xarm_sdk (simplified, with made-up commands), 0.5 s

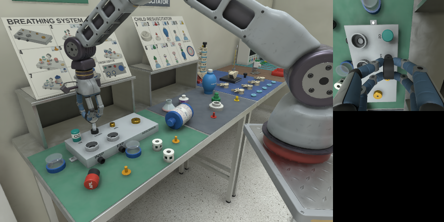R 876 -222 121, 1 0 -100, 76 -64 1, 15, tips 18 -15 145, 18 16 146, -18 15 145, -18 -16 145. Base. Camera 557 488 472, 4 -91 -42, -100 -4 0
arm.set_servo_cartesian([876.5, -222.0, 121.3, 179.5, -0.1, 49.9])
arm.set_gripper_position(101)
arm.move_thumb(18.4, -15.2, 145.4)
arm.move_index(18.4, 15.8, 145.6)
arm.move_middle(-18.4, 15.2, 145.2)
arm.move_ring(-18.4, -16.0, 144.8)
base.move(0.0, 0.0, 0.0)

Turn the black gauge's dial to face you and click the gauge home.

arm.set_servo_cartesian([875.5, -221.1, 123.6, 179.9, 0.2, 49.9])
arm.set_gripper_position(7)
arm.move_thumb(18.4, -7.6, 142.5)
arm.move_index(18.4, 5.0, 141.3)
arm.move_middle(-18.4, 5.0, 141.1)
arm.move_ring(-18.4, -5.8, 141.1)
